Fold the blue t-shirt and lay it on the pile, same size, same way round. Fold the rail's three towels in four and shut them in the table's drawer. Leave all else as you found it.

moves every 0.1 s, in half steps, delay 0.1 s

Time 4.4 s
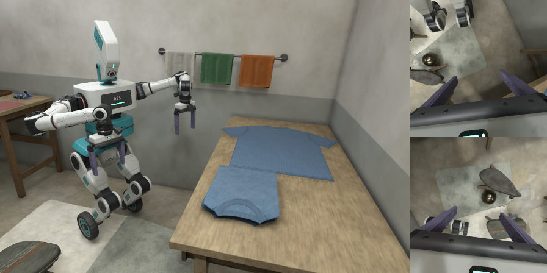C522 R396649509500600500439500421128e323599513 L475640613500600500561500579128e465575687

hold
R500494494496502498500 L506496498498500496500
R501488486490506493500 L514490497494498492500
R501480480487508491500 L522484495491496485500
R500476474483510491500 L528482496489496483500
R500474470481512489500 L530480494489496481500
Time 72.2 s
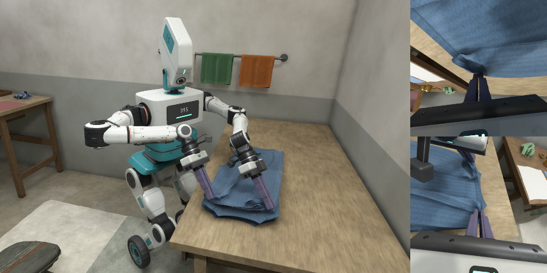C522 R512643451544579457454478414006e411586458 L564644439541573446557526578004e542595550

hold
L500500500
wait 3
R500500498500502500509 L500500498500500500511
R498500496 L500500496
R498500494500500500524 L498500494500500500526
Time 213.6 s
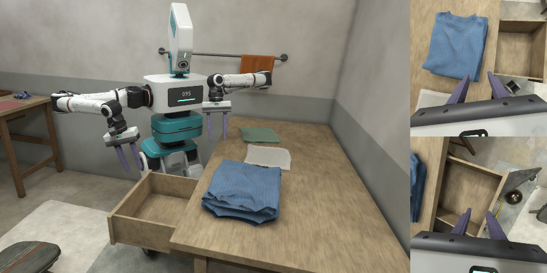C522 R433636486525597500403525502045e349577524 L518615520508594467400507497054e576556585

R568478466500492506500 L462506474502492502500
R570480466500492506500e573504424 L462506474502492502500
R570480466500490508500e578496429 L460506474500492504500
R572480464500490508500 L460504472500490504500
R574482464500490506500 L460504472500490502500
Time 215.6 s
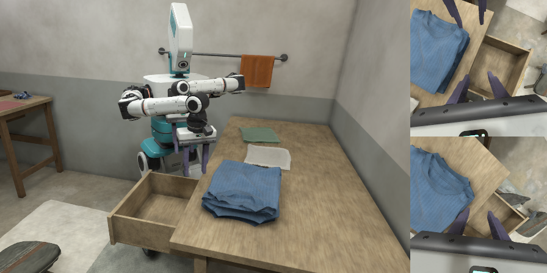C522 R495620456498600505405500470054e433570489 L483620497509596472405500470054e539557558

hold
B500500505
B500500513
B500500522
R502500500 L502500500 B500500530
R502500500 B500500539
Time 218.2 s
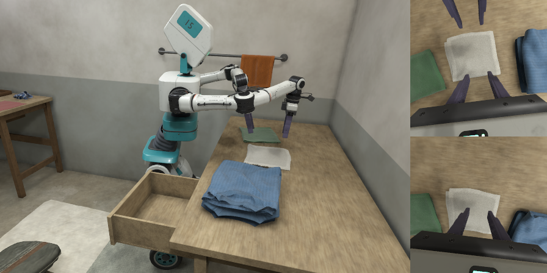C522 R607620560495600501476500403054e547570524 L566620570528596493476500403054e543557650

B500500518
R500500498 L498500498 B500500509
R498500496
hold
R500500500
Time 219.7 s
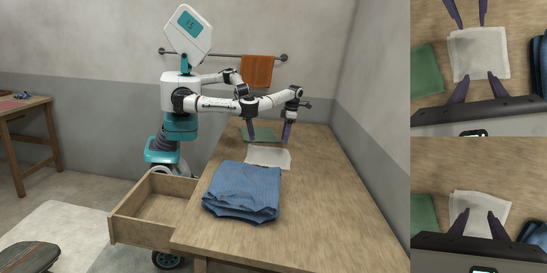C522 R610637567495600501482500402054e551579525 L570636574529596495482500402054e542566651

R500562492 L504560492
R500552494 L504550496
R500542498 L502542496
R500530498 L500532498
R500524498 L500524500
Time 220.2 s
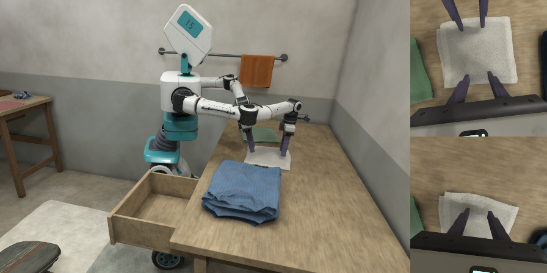C522 R610650565495600501482500402054e550584524 L571650573529596495482500402054e542573649

R502518500 L502518500
R502516502 L500516500
R500514500 L498512500
R498512500500500500503 L500510500
R498508500500500500503 L500508500
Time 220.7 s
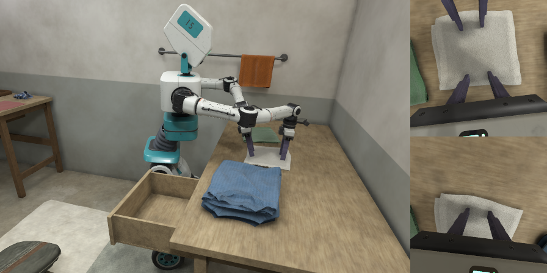C522 R610655565495600501482500402054e550587524 L571655572529596495482500402054e542575649

R500508500500500502503
R500508500500500502503
hold
hold
hold
R498508500500500500490 L500506500500500500493
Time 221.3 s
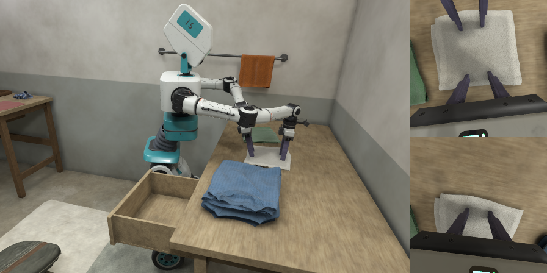C522 R610656565495600501482500402056e550587524 L571655572529596495482500402054e542575649

R498508500500500500490
hold
L500506500500500502504
hold
hold
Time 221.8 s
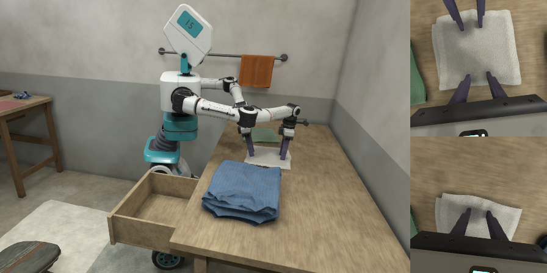C522 R610656565496600501482500402046e550587524 L571655572529596495482500402048e542575649

R498508498500500502493 L500506500500500500490
L500506500500500500490
L500506500500500500490
hold
hold
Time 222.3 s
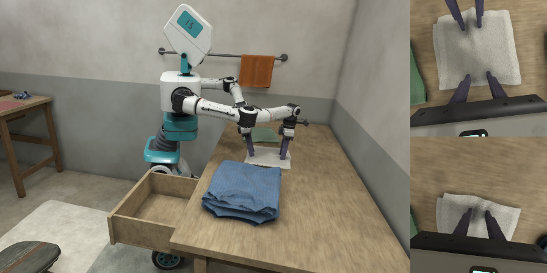C522 R610656565495600501482500402040e550587524 L571655572529595494482500402047e542575649

hold
R498508498500500502490 L500506502500500502492
R498508498500500502490
hold
L500506500502500500504
hold
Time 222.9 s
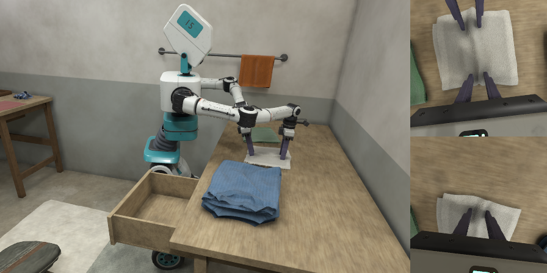C522 R610656565495600501482500402037e550587524 L571655572529596494482499402032e542576649

hold
R500508498500500500493 L502506502500500502492
hold
hold
hold
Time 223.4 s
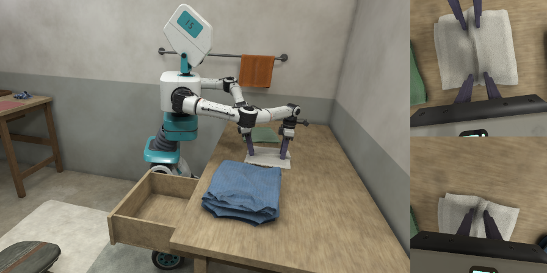C522 R610656565495600501482501402030e550587524 L571655572529596494482500402032e542576649

hold
L500506500
R500508500500500502490 L500506500500500500490
R500508500500500502490
hold
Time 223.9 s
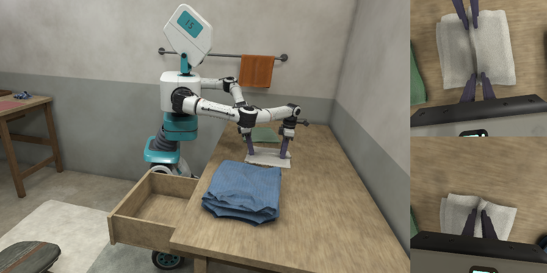C522 R610656565495600501482500402016e550587524 L571655572529596494482500402016e542576649

R498508500500500500492 L502506500500500500492
hold
hold
hold
hold
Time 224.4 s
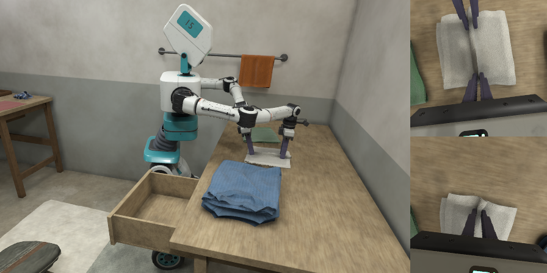C522 R610656565496600501482500402013e550587524 L571655572529595494481500402009e542575649

L502508500500500502496
R500508500500500502494
hold
hold
hold
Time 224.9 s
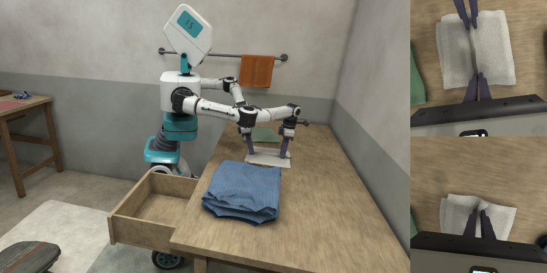C522 R610656565495600501482500402012e550587524 L571655572529596494481499402006e542576649

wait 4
R500502500 L500500500
R500494500 L500492500
R500486500 L502486500
R500478500 L500480500500500500490
R500474500 L500474502
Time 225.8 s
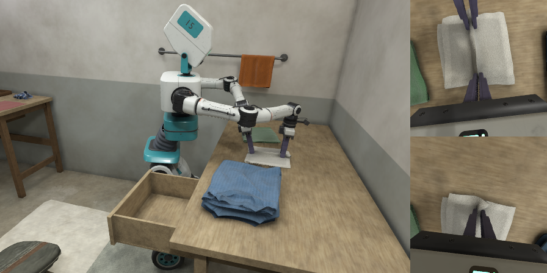C522 R610653565495600501482500402012e550586524 L571653572528596494481499402005e542575650

R502472500 L500472502
R502468500 L500468500
R500466500 L500464498
R500460500 L500460500502500500500
R502456500 L500456500
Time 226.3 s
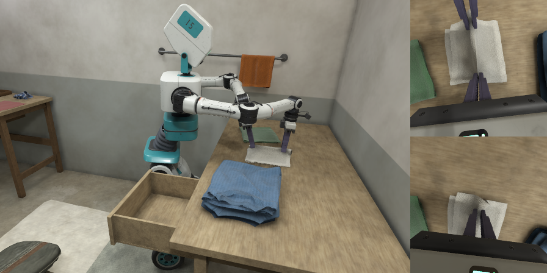C522 R610645565495600501482500402012e550582524 L571644572529596494481500402005e542570650

R502452500 L498454500
R502450500 L500450500
R502448500 L500448500
R500448500 L500448500
R500448500 L500450500
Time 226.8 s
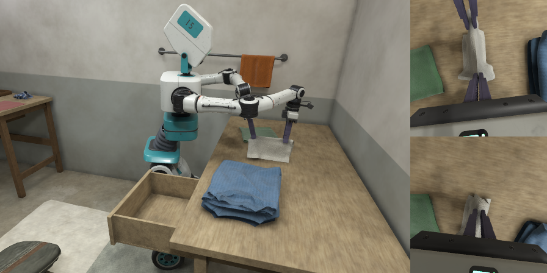C522 R611631565495600501482500402012e551576525 L571630572529596495481500402005e541564650

R500450502 L498450502
R498450506502506498500 L497450510502504498500
R495448512504512498500 L495448522506510498500
R489446521506514498500 L492446536508514498500
R484444533508514498500 L489446549508514498500
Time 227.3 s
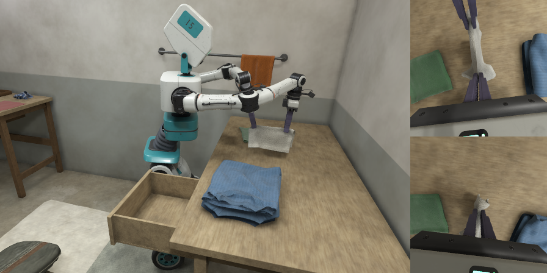C522 R610617567496600504476503403012e551569526 L570616576530595496477503403005e539556652

R482444539506514496500e494468500 L488446561508514498500
R479446543506512498500e492464504 L486446567508514498500
R477450543508512498500 L486448567508514498500
R480454541508514498500 L488454565508514498500
R484460535508514498500 L489460555508512498500
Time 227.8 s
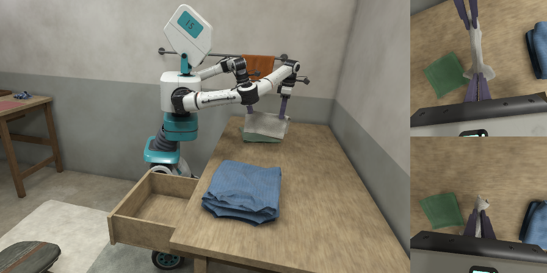C522 R604602578499599511464510407011e549561527 L567601593531595498464510407005e538548667

R486466529506512498500 L491468544508512498500
R491482515504508498500 L495482524506508500500
R498496504 L498494508
hold
hold
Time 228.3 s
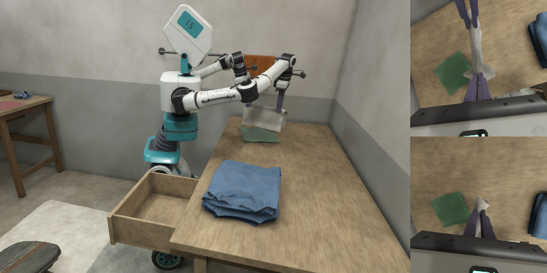C522 R602596583501599515457514411011e549559527 L565595601532595500458514411005e536545674

hold
hold
hold
hold
hold
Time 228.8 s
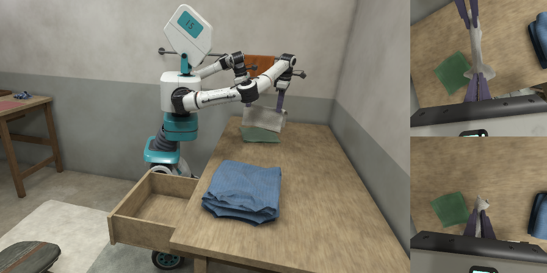C522 R602596583501599515457514411011e549559527 L565595601532595500458514410005e536545674

hold
hold
hold
hold
hold
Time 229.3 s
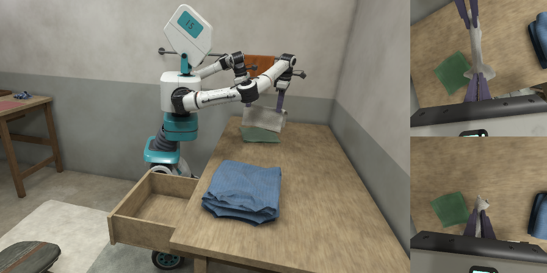C522 R602596583501599515457514411011e549559527 L565595600532595500458514410005e536545674

hold
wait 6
B500500499
B500500495
B500500488
B500500481
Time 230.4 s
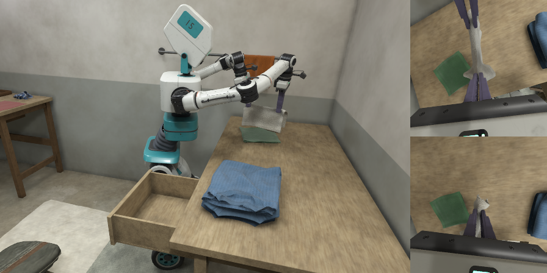C522 R601596582501599515456514411011e548559527 L565595599532595499457514411005e537545674

B500500474
R500500498 L500500498 B500500466
B500500459
B500500454
R500500498 B500500448
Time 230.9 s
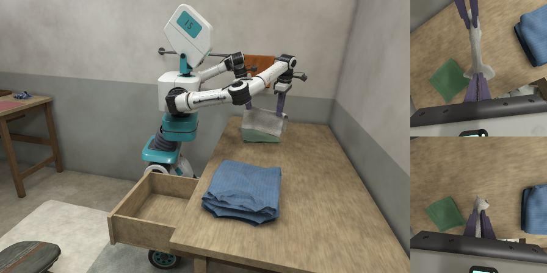C522 R597596564503599514446514417011e539559517 L563595586532595496446514417005e544545664

B500500442
L498500498500502500500 B500500437
B500500433
R498498500 B500500429
R498498500500500500495 B500500425
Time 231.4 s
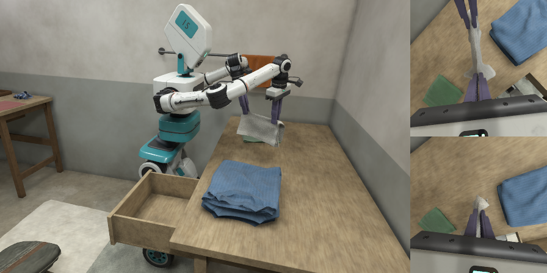C522 R583596532507599513428514432009e516559501 L555595562530595488427514433004e555545644

R500500498500500500495 B500500422
R500500498500500500495 B500500420
B500500419
B500500418
B500500418
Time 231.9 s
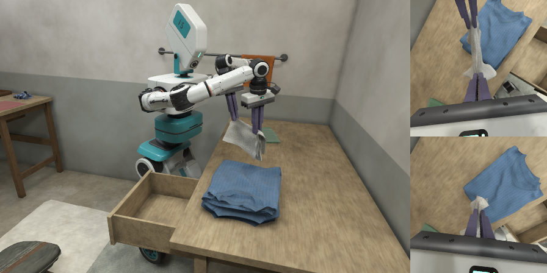C522 R554596498510599511411514457008e482559489 L537595535525595480410514458004e561545613

B500500418
B500500420
B500500422
B500500424
B500500427
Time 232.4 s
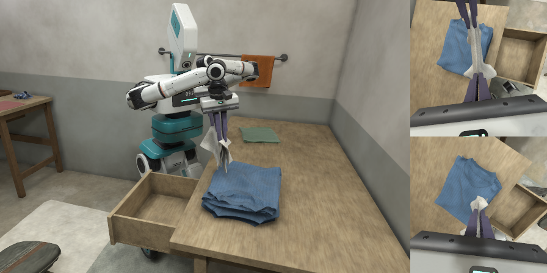C522 R516596474513599507402514487008e444559488 L511595515517595473402514487004e558545582

B500500431
B500500435
B500500440
B500500445
R502500500 B500500451
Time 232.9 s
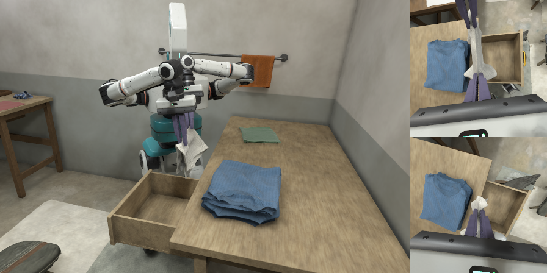C522 R478596464515599503402514514008e409559498 L484595504509595469402514514004e546545553

B500500457
L502500500500500502500 B500500463
B500500470
B500500478
R502500500 L502500502 B500500485
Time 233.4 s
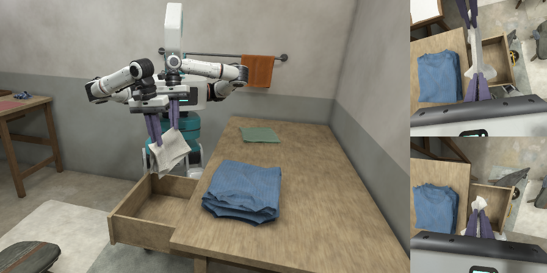C522 R460596462515599501404514526008e397559504 L471595502505595468404514526004e540545544

R504500500 B500500492
hold
L502498500
hold
hold
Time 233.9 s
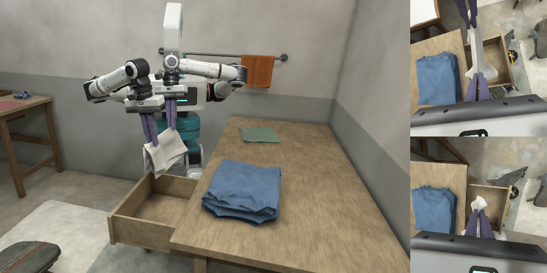C522 R458596463515599501405514528008e395559506 L469595502504595468405513528004e538545541

hold
R500500500500500500500 L500500500
hold
hold
hold
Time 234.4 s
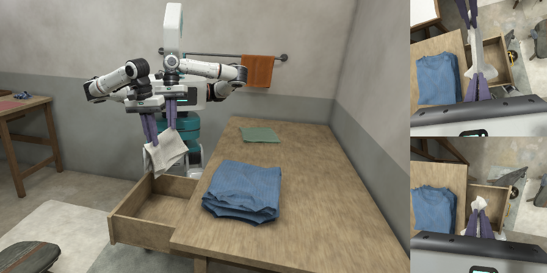C522 R458596463515599501405514527008e395559506 L469595501504595468405513528004e538545541

hold
hold
hold
hold
hold
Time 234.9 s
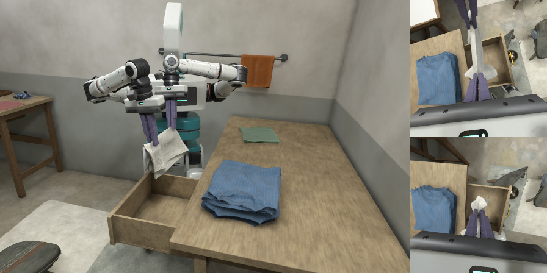C522 R458596463515599501405514527008e395559506 L469595501504595468405513528004e538545541

hold
hold
hold
hold
hold
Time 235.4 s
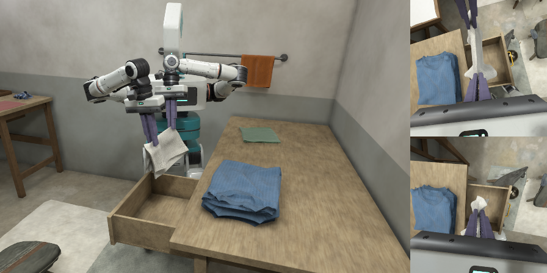C522 R458596463515599501405514527008e395559506 L469595501504595468405513528004e538545541

hold
hold
hold
hold
hold
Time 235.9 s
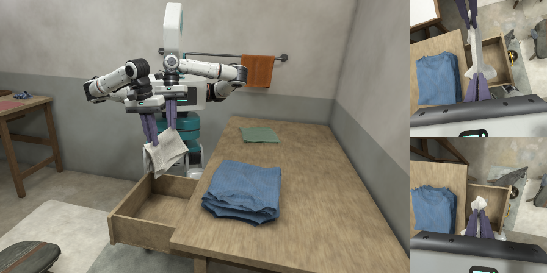C522 R458596463515599501405514527008e395559506 L469595501504595468405513528004e538545541

hold
hold
hold
hold
hold
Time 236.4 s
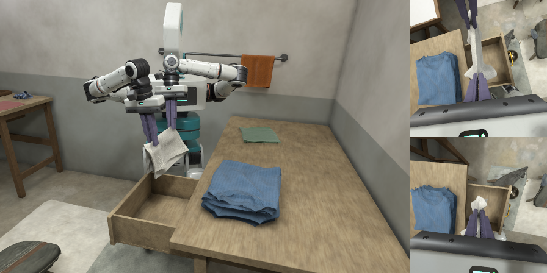C522 R458596463515599501405514527008e395559506 L469595501504595468405513528004e538545541

hold
R502524500 L500524502
R504550502500500498500 L502550504500498498500
R504570502500498498500 L502570502
R504578502500498498500 L502578504500498498500
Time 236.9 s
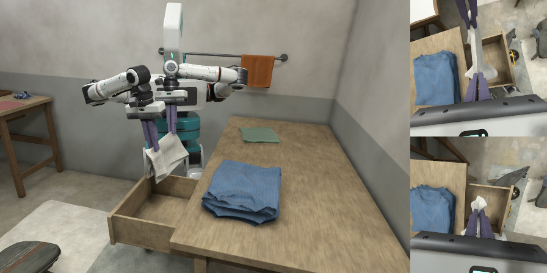C522 R458603463515599501405515527008e393562506 L469602502505595468405514527004e539547540

R506586502500498498500 L504586504498496498500
R506590502498498498500 L502590504
R506590502498498498500 L502592506500498498500
R506588502500498498500 L504588506500498498500
R508580500500498498500 L504582504500498498500
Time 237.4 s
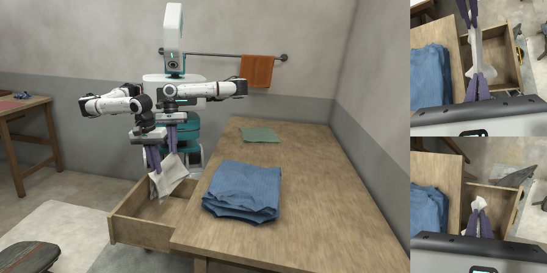C522 R460628464517599501404516524008e388574505 L470627503508594468404516524004e539558537

R510572499498498496500 L504574502500498498500
R514564497497500490500 L508566498498498492500
R518558495495500484500 L514558497497500484500
R522554493495500480500 L522552495495500480500
R528550494495500480500 L528548494495500480500
